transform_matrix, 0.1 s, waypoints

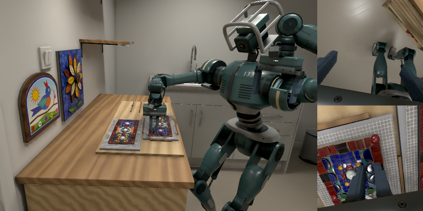R 476 -168 38, 0 0 -100, 85 -52 0, 15. L 329 292 307, 0 0 -100, 0 -100 0, 110. Base. Camera 995 629 449, -54 -79 -29, -84 55 5
right matrix: 0.520 0.854 0.001 0.476 0.854 -0.520 0.004 -0.168 0.004 -0.001 -1.000 0.038; gripper: 0.015
left matrix: 1.000 0.000 0.000 0.329 0.000 -1.000 0.000 0.292 0.000 0.000 -1.000 0.307; gripper: 0.110
base: 0.000 0.000 0.000

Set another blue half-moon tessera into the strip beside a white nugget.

right matrix: 0.527 0.850 -0.002 0.476 0.850 -0.527 0.006 -0.168 0.004 -0.005 -1.000 0.042
left matrix: 1.000 0.000 0.000 0.330 0.000 -1.000 0.000 0.293 0.000 0.000 -1.000 0.307
